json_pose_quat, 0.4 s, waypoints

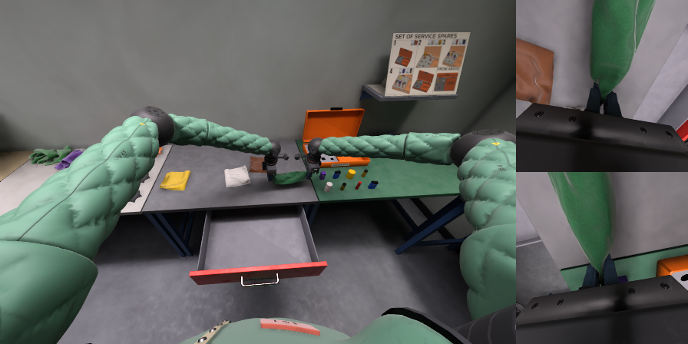R 811 -359 866, 0 1 -100, 100 -2 0, 9. L 815 -137 867, 0 0 -100, -100 2 0, 8. Base. Head -5 44. Camera 150 -13 1580, 71 -6 -70, -9 -100 0
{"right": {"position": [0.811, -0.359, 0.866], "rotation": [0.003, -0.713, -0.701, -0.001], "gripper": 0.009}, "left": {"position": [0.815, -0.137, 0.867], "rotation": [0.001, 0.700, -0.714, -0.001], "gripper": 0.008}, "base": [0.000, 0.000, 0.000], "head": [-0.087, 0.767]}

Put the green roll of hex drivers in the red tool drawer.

{"right": {"position": [0.717, -0.238, 0.877], "gripper": 0.004}, "left": {"position": [0.721, -0.015, 0.878], "rotation": [0.000, 0.700, -0.714, 0.000], "gripper": 0.004}, "head": [-0.090, 0.769]}
